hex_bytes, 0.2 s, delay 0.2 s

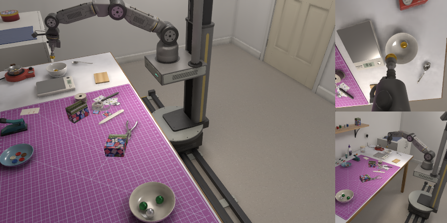R -669 652 1445, -23 97 -9, -40 0 92, 0. Base. Camera 792, -1 59 81, 100 1 0

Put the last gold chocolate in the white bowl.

79C84B957800800800FFF800800800
